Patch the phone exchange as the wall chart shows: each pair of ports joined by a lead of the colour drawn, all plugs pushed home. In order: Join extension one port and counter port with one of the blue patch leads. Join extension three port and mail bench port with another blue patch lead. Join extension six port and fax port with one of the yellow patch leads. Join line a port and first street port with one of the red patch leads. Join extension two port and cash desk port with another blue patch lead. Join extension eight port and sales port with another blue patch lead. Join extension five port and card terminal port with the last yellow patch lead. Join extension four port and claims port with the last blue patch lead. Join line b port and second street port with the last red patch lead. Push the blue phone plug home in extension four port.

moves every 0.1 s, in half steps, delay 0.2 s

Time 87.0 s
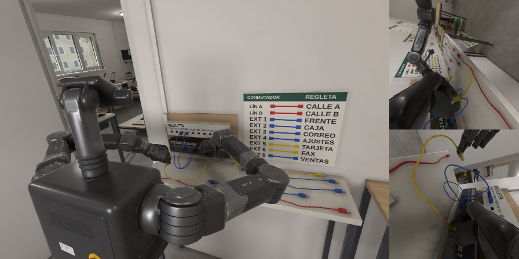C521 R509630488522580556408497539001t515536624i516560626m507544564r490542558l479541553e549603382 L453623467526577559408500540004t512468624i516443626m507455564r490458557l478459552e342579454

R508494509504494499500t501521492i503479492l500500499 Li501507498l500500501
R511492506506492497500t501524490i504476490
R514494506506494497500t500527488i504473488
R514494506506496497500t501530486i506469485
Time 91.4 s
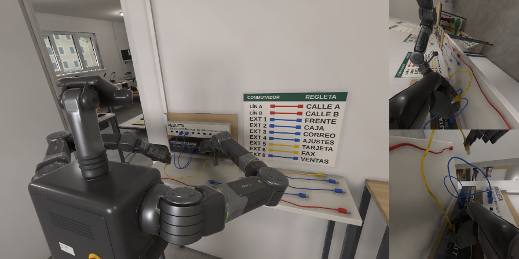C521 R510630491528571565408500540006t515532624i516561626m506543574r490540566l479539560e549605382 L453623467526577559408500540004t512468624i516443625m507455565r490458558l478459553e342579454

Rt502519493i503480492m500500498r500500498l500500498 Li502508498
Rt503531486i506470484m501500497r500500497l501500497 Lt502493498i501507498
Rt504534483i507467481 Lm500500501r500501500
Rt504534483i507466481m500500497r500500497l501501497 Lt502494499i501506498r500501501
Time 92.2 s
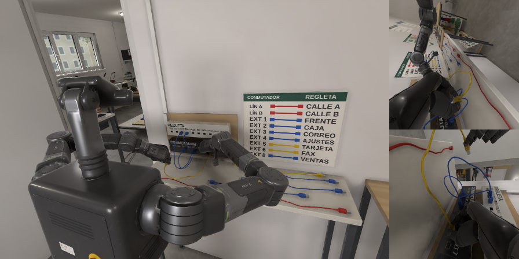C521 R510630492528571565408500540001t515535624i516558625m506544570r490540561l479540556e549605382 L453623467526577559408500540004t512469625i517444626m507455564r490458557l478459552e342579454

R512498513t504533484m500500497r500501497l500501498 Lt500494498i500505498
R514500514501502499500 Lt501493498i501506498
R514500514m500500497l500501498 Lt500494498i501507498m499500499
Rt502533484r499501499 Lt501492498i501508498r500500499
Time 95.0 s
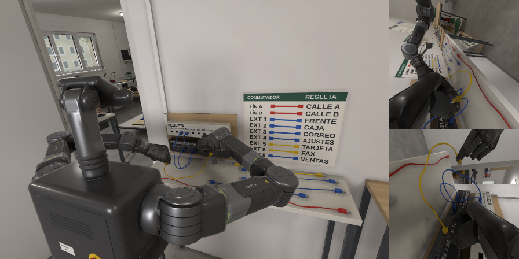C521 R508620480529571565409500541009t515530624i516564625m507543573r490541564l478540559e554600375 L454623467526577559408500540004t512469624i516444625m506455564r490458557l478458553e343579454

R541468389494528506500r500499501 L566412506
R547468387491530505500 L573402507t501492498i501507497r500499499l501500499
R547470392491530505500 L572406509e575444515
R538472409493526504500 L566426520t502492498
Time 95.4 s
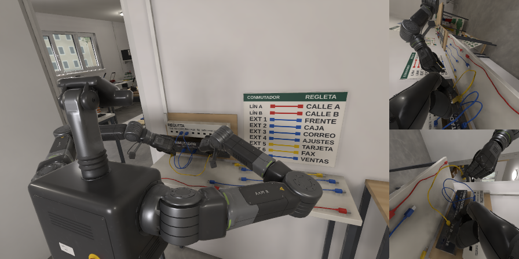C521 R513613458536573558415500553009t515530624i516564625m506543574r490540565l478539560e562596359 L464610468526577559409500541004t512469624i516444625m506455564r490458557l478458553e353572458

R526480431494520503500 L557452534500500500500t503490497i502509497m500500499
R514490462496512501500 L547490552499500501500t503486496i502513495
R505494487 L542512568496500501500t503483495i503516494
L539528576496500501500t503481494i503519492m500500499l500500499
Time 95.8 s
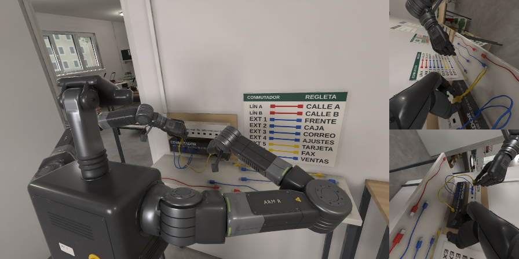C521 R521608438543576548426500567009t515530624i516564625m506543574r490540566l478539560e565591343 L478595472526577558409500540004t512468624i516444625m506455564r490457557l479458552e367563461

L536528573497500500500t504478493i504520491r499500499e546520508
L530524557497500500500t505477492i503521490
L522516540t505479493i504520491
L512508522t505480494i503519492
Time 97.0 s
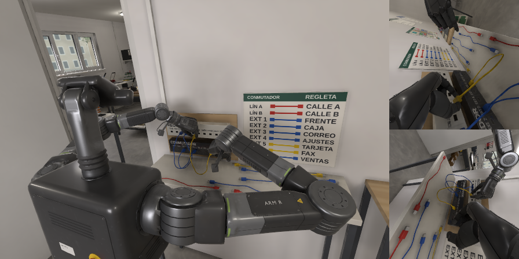C521 R522607437544577546428500569009t515530624i516564625m506543574r490540566l478539560e565590341 L490602493525580555409500541005t515469624i516443625m506455563r490457557l478458551e381569463

R496496498 L496498498t500495499l501501501
Li500506498m500501501r500501501
Lt501493498i501507498
L497498500t501491498i501507498
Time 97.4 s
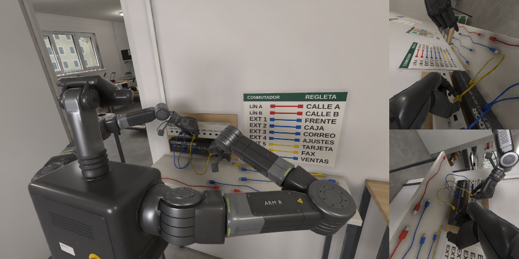C521 R522607437544577546428500569009t515530624i516564625m506543574r490540566l478539560e565590341 L490602493525580555409500541004t514468624i516443625m506455565r490458558l478459552e381569463

Lm500500499r500499499
Lt501492498m500499499l500499499
Lt501493498
Li501507498
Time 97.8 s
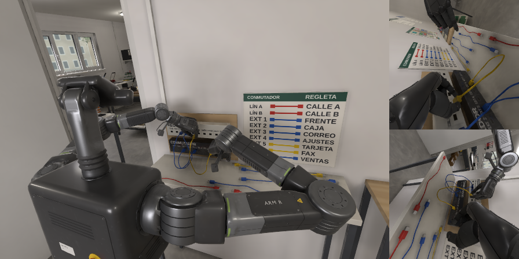C521 R522607437544577546428500569009t515530624i516564625m506543574r490540566l478539560e565590341 L490602493525580555409500541004t513468624i516443625m506456566r490458558l478459553e381570463

L500496500497500500500t502489497i502511496l501500501
L506496503493498498500t502484495i502516494l501500500
L510498504490498498500m500500499r500500499
L513500507490498498500t503483495i503516494l500500499
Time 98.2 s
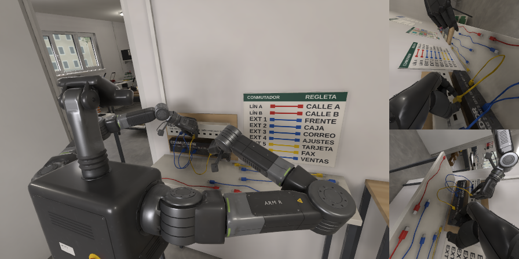C521 R522607437544577546428500569009t515530624i516564625m506543574r490540566l478539560e565590341 L490602493525580555409500541004t513468624i516444625m506455565r490457557l478459552e382570463

L510500510t503483495m500500498
L510500510r500499499
L507500510
L505498509501500499500
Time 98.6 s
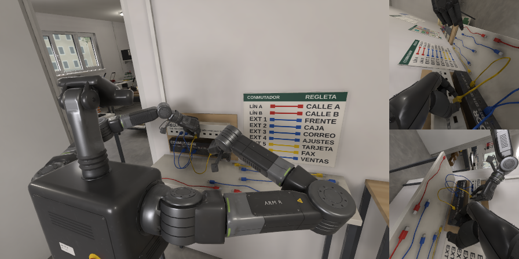C521 R522607437544577546428500569009t515530624i516564625m506543574r490540566l478539560e565590341 L493602495524583550408503539003t512468624i517445625m506455564r490458557l478459551e385571463

L501496510504502496500t504481494i502517493
L498494513507506496500t503477492i502520491
L498492516509508497500t503474490i502523489
L498492516507508496500t504471488i502526486
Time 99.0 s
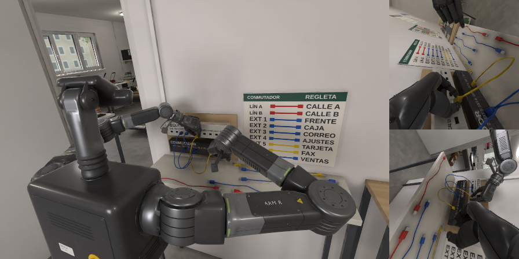C521 R521607436544577546428500569009t515530624i516564625m506543574r490540566l478539560e565590341 L494602496525582551408504540003t513468624i518445625m506455563r490457556l478459551e387572463

L498494513506504497500t505468486i503528484
Lt507465484i505531482
L500496511503500497500
hold
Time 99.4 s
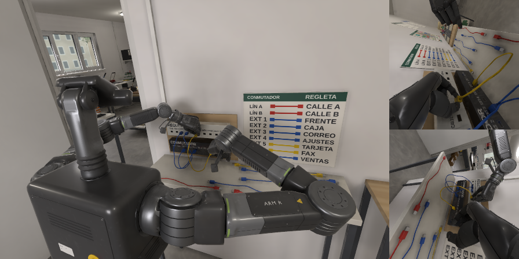C521 R521607437544577546428500569009t515530624i516564625m506543574r490540566l478539560e565590342 L494601497529580552411504545002t511468624i518446625m506455563r490457556l478459551e386573464

Lt508465484
L500498511
hold
hold
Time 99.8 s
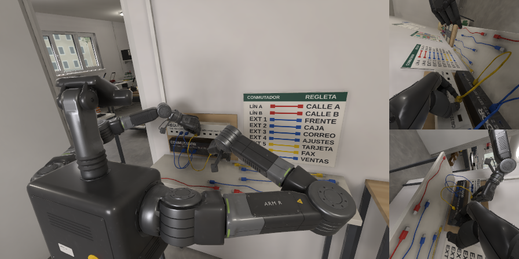C521 R521607436544577546428500569009t515530624i516564625m506543574r490540566l478539560e565590342 L494601497530579553411504545002t511468624i517446625m506455563r490457556l478459551e385573464

hold
L498498507
L497498503
L493498498
L492498494
L492496488
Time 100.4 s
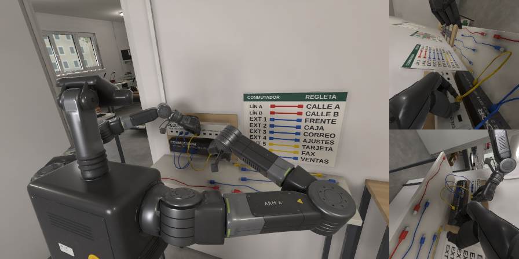C521 R522607437544577546428500569009t515530624i516564625m506543574r490540566l478539560e565590342 L494601497530579553411504545002t511468624i517446625m506455563r490457556l478459551e385573464

L492494486
Lt510472489i505523488r500500499l500499499
Lt510480493i503516493m500499499
L496498498t509482495i502513495
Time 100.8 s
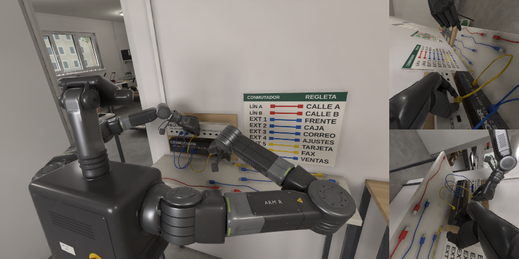C521 R522607437544577546428500569009t515530624i516564625m506543574r490540566l478539560e565590342 L493601496530579553411504545002t510468624i517446625m506455563r490457556l478459551e383573464

hold
Li501515494
Lt502491497i502508497
L494498497500498503500t498500500i501501500
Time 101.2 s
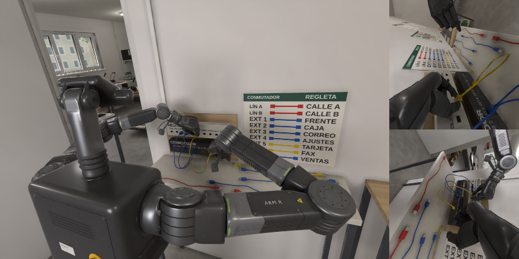C521 R522607437544577546428500569009t515530624i516564625m506543574r490540566l478539560e565590341 L493601495530579553411504545004t514468625i516444625m506454562r490457555l478458550e383573464

L492500494501496504500e499484499
L489500491500494506500
L488500490
L489498491500496503500
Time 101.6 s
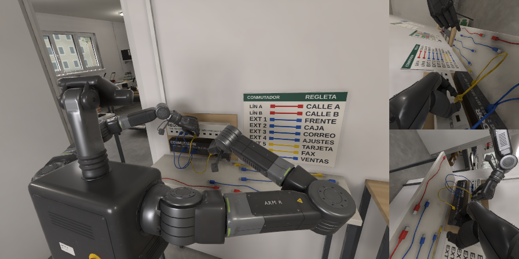C521 R522607437544577546428500569009t515530624i516564625m506543574r490540566l478539560e565591342 L492601494528579554410502544006t513470625i517443626m506454562r490457555l478458550e383571464

L492500494i501502499
L494498497500498503500t501497499
Li501502499
L499498499500500500500
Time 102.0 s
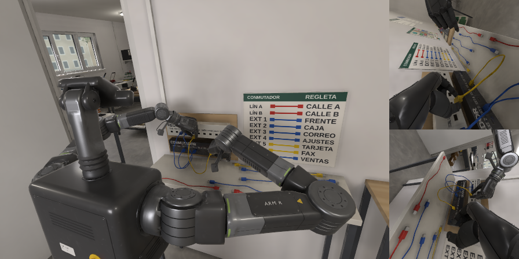C521 R522607437544577546428500569009t515530624i516564625m506543574r490540566l478539560e565591342 L490602493525580555409500541006t512470625i517443626m506454562r490457555l478458550e381569463

Lt503495499i499502499m500502512r500503510l501503509
Lt503491498i499507498l501503508
Lt503485496i501513495m500501506r500501505l501502505
Lt502481494i502519493m500500497r500499497l500499498
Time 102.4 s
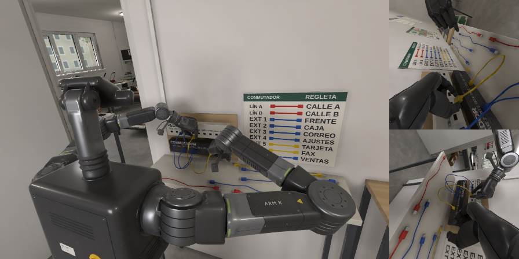C521 R522607437544577546428500569009t515530624i516564625m506543574r490540566l478539560e565591342 L490602493524580555409500541005t513469624i518443626m507455564r490458557l478459552e382569463

Lt502483495i503517493m500500497r500500497l501499497
Lt502484495i503515494m500500497r500500497
Lt502485496i503514495m500500497r500500497l500499498
Lt502487496i502512495l500500498
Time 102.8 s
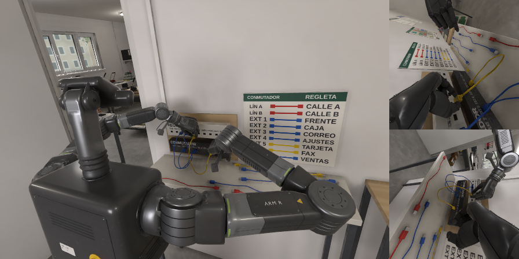C521 R522607437544577546428500569009t515530624i516564625m506543574r490540566l478539560e565591342 L490602493524580555409500541003t513468624i516444625m507456569r490459561l479460555e382569463

Lt502488497i501511496m500500497r500499497l500500498
Lt502490497i500509496m500500497l500499498
Li501509497l500499498
L500496500499498499500t502490497m500499498r499499499
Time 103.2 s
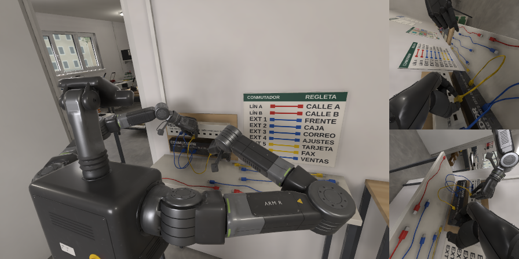C521 R522607437544577546428500569009t515530624i516564625m506543574r490540566l478539560e565591342 L490602493524580555409500541003t513468624i517444625m507456566r490459558l479459553e382569463

L503496503494496497500t502489497i502511496r499499499
L507496507492494494500t502488497i502513496
L510496510489492494500r500499499
L508496509490492496500
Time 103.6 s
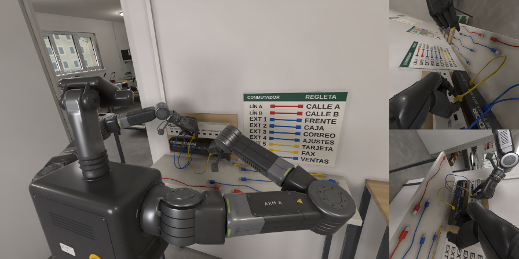C521 R522607437544577546428500569009t515530624i516564625m506543574r490540566l478539560e565591342 L490602493524580554408501540003t513468624i517443626m507456563r490458557l478459551e382569463

L506496506493494496500t502489497i501510496
Lt502491498i500508497
Lt502493498i500506497m500500501r500500501l500500501
Lt502494499i500505498m500500502r500501502
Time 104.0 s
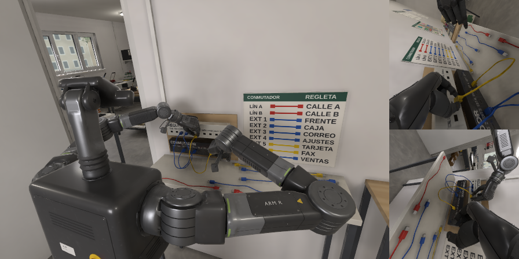C521 R522607437544577546428500569009t515530624i516564625m506543574r490540566l478539560e565591342 L492601495524583550406506535003t512468624i517444626m507455563r490457556l478458551e384570463

Lt501495499m500501503r500501503l501501502
Lt502492498i501509497
L499498501t502488497i502512496m500500501r499500500
L499498501497496497500m500499498r500499498l500499499
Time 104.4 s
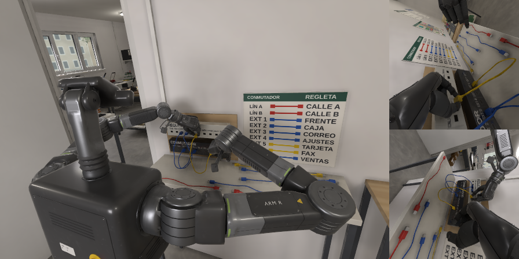C521 R522607437544577546428500569009t515530624i516564625m506543574r490540566l478539560e565591342 L493601495525583549406508534004t512468625i516443625m507455565r490458558l478459552e384571463

L501500501
L503500503496496496500i501510497r500499498
L504500504497496497500t502490497i501509497m500500499l500500499
L503498506t502491497i501508497
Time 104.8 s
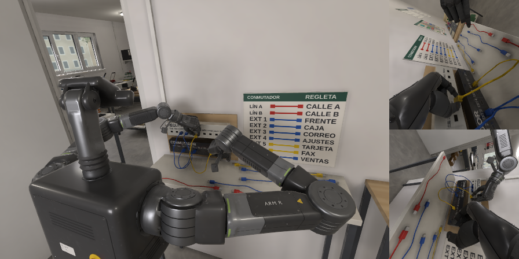C521 R522607437544577546428500569009t515530624i516564625m506543574r490540566l478539560e565591342 L493601496525584549406509532003t512468625i517444625m507455564r490457557l478459552e384571463

L503498506t501493498i500507497
L500498506i500506498m500500501r500501501l501500501
L500500506t501489497i500508497
Lt502484496i502512496
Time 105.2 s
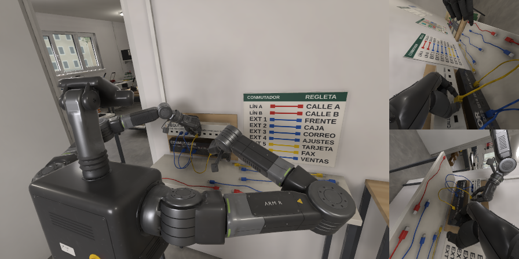C521 R522607437544577546428500569009t515530624i516564625m506543574r490540566l478539560e565591342 L494602496525584548405510531004t512469624i517444625m507455563r490457556l478459551e385571463

Li502513495r500499499
Lm500500499l500500499
Lt502487496i501511496
Lt502490497i501508497
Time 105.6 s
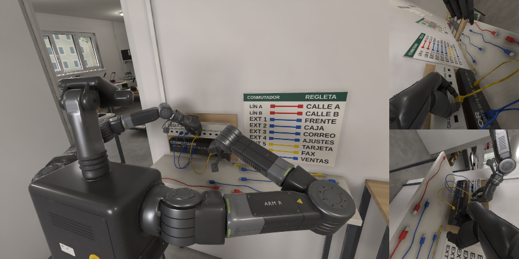C521 R522607437544577546428500569009t515530624i516564625m506543574r490540566l478539560e565591342 L495602497525584548405510531003t512468624i517445625m507455564r490458557l479459552e386572463

Lt502491498i501506498
Lt502492498
Lt502493498i501505498
Lt502494498i501504498m500500501l500500501
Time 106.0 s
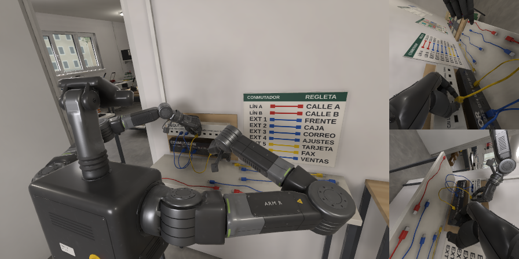C521 R522607437544577546428500569009t515530624i516564625m506543574r490540566l478539560e565591342 L495602497525584548405510531001t512467624i516446625m507455563r490457556l478459551e386572463

Lr500501501
Lt502493498i501506498
Lt501489497i501510497
Lt502484495i502515494
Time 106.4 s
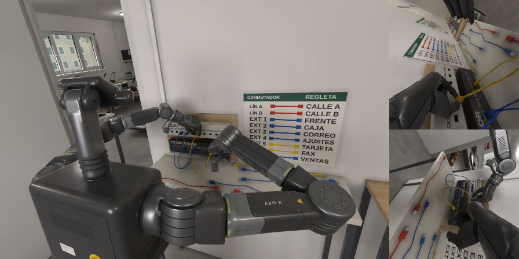C521 R522607437544577546428500569009t515530624i516564625m506543574r490540566l478539560e565591342 L495602497525584548405510531002t512467624i517445625m507455564r490457557l478459552e386572464

Lm500500499r500499499l501500499
Lt502486496i502513495
Lt504479492i504519491l501500500
L499496499t506468486i506529484
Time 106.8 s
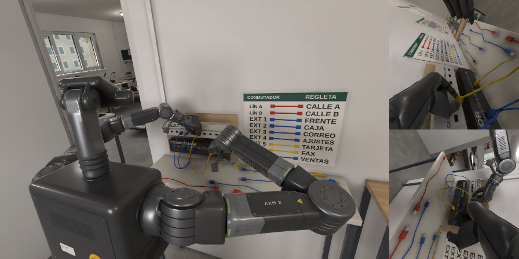C521 R522607437544577546428500569009t515530624i516564625m506543574r490540566l478539560e565591342 L495602497525584548405510531001t511466624i516446625m507455564r490457557l478459552e386572464

Lt506466484i506531482
L499496501
L499496501l500500499
L500496500t507466484
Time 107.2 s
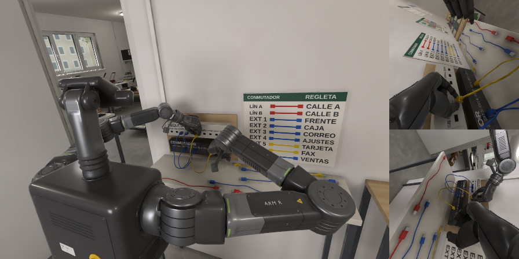C521 R522607437544577546428500569009t515530624i516564625m506543574r490540566l478539560e565591342 L494602497525584548405510530001t511467624i517446625m507455563r490457557l479459552e386572463

L501496501
L501494501
L500494503
L501494504
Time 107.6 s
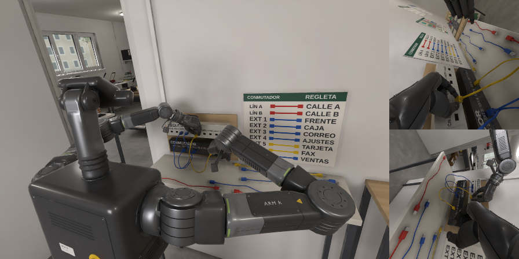C521 R521607437544577546428500569009t515530624i516564625m506543574r490540566l478539560e565591342 L494602498525584548405510530001t510467624i517446625m507455563r490457556l478459551e386572463

hold
hold
hold
L499496501t508465484m500500499r500500499
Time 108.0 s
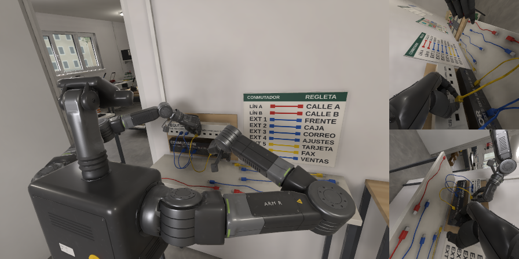C521 R521607437544577546428500569009t515530624i516564625m506543574r490540566l478539560e565591342 L494601498525584548405510530002t511467624i517446625m507455563r490457556l478459551e386572463

L499498499
L496498496501500499500
L495498491503500497500
L496500490507498490500
L497500491512496486500
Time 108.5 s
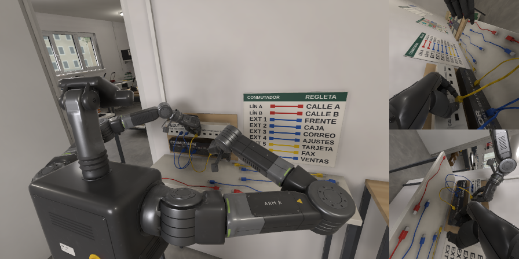C521 R522607437544577546428500569009t515530624i516564625m506543574r490540566l478539560e565591342 L494601498525584548405511530002t510467624i517446625m507455562r490457556l478459551e386572464

L496502496513494485500t512465484e472500499
L496500496512496486500
L496498496507498490500
hold
